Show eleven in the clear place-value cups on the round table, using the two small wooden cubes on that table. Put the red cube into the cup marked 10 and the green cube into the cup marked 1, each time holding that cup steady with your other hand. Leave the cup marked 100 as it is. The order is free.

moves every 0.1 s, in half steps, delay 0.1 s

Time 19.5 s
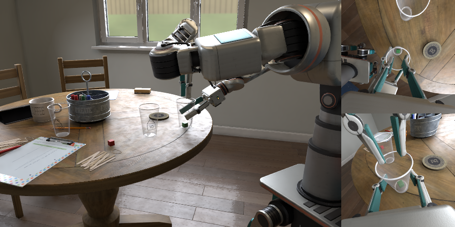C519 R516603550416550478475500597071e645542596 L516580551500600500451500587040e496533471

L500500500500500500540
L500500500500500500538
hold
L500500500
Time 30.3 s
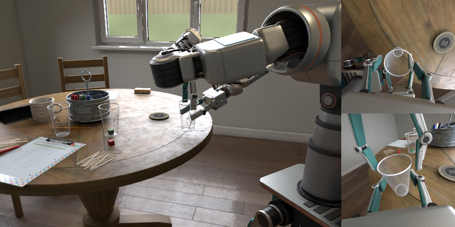C519 R519601543418534453450499587073e645542596 L519589543500600500475500597103e498539463

L496450498500510500500
L487444493500518500475
L462452482500530500500e498484480
L436470468500538498460
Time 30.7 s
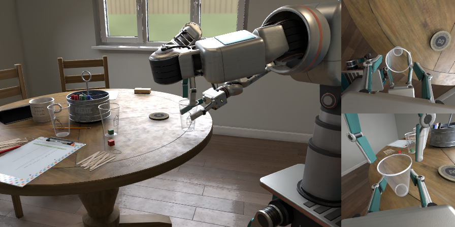C519 R519601543418534453450499587072e645542596 L518582543500600500480500598103e497535463

L409492453500544498460
L392506445500544500470
L381516440500540502500
L379522440500536502500
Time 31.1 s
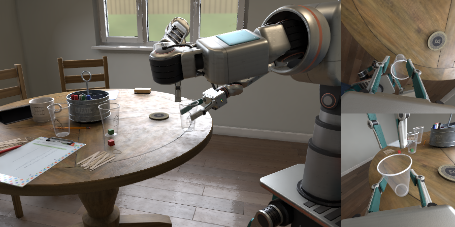C519 R519601543418534454450499587072e645542597 L504579536501600500504500600053e497534454

L379526440500534502500
L379530440500534502500
L381532440500532502500
L381536440500532502500
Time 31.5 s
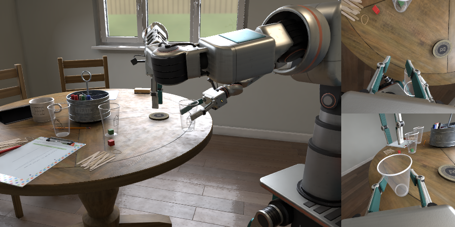C519 R519601543418534454450499587072e645542597 L483583526501600500525499597052e499532444

L383540440500534502500
L383544442500534502500
L385548442500536502500
L390552445500538502500e502534516
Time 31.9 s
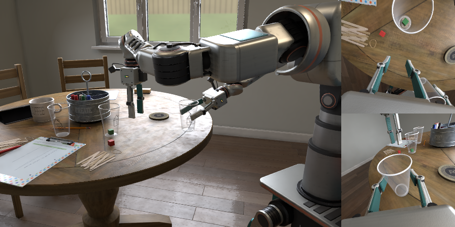C519 R519601543418534454450499587072e645542597 L462590515501600500544499590052e500532441

L402556452500542502500
L419558460500544502500
L447548475500538504500
L472534487500528504500
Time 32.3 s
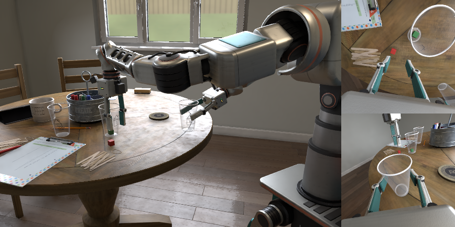C519 R519601543418534454450499587072e645542596 L444599506502600500564499576052e500538444

L490518497500516504500
hold
hold
hold
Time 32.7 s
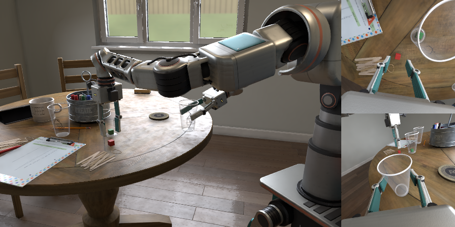C519 R519601543418534454450499587072e645542596 L441604505501600501574499568052e501540445

hold
L500512500
L498526500498502500500
L498546502
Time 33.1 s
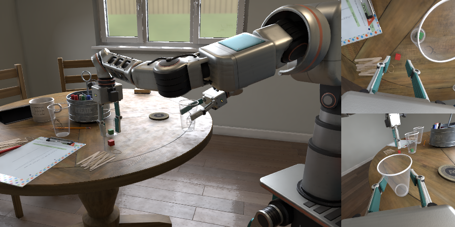C519 R519601543418534454450499587072e645542596 L441605505500600500574500568052e501541445

L496556502500504500483
L496550500
L498534500
L498518500
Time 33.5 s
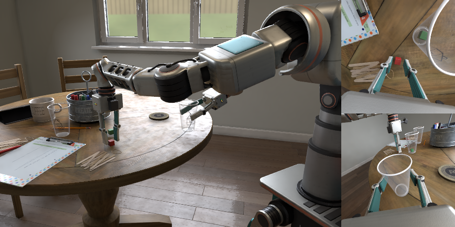C519 R519601543418534453450499587072e645542596 L440614505501600500575500566036e502545448

hold
hold
L500500500500500500477
hold
hold
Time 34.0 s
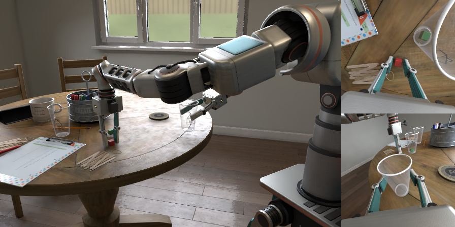C519 R519601543418534453450499587072e645542596 L440615505500600500575500566035e502546448

hold
hold
hold
L500500500500500500492
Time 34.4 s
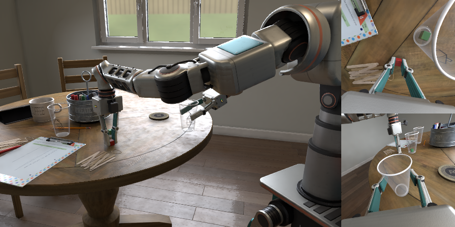C519 R519601543418534453450499587072e645542596 L440615505500600500575500566019e502546448

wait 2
L500486500
L504468502
L523442512
L549426525500498500500
L576422536
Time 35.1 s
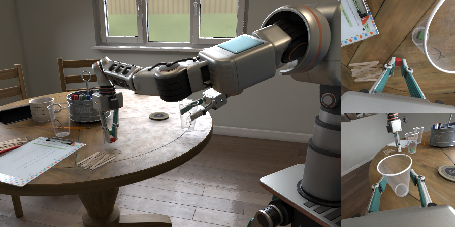C519 R519601543418534453450499587072e645542596 L441610506500600500575500566019e501543446

L593428545
L604436550500498498500
L608442553
L610446553500498496500
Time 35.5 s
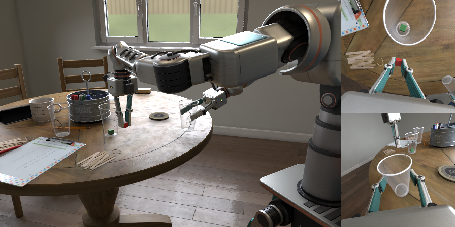C519 R519601543418534453450499587072e645542596 L456597513499600500574501567019e501536441

L610448553
L610450555500498496500
L612454557
L612456557500498498500
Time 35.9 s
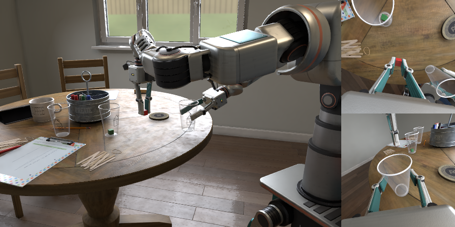C519 R519601543418534453450499587072e645542596 L475588522499600500574501568019e500534442

L613458559500498498500
L615460558
L615464558500498498500
L617472558
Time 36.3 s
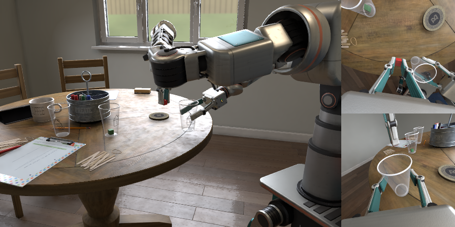C519 R519601543418534453450499587072e645542596 L495580532499600500573500569019e498535450

L612484557500498498500
L591514547500498498500
L564548532
L534574517500498498500
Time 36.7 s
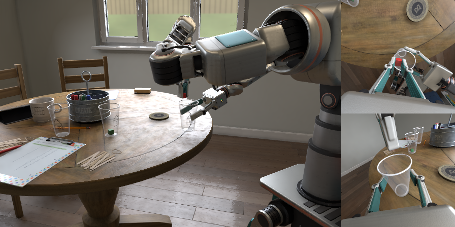C519 R519601543418534453450499587072e645542596 L516578542500600500572501569019e497537464

L515584507e514558499
L504576502
L500566500
L500546500
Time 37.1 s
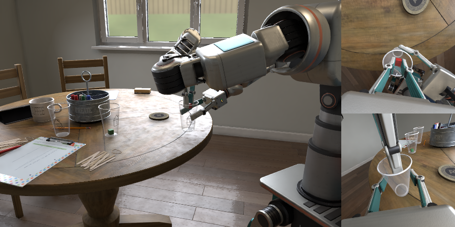C519 R519601543418534453450500587072e645542597 L519591544501600499571500570019e499545464

L500530500502500502514
L500514500500500502507
hold
L500502500500500500500
